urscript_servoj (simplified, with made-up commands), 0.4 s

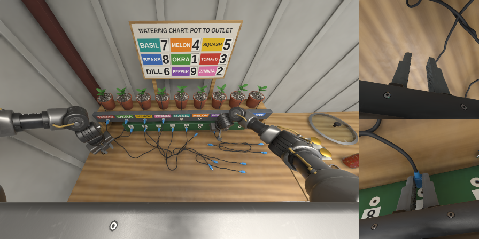R joints 46 29 -60 75 -62 -45 108, 591 -250 55, 31 1 -95, -2 100 0, 12. L joints 83 57 -117 112 -62 -21 13, 417 409 132, 7 8 -99, 78 -63 0, 27. Torso joints 912. Base. Head 0 52. Camera 126 0 780, 62 0 -79, 0 -100 0
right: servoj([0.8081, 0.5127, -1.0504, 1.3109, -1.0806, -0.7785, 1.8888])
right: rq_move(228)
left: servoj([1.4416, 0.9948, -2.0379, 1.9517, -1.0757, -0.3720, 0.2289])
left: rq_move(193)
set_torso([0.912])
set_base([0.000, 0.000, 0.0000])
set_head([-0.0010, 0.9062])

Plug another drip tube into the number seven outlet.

right: servoj([0.8130, 0.5080, -1.0520, 1.2937, -1.0708, -0.7729, 1.8738])
right: rq_move(255)
set_base([0.000, 0.000, 0.0002])
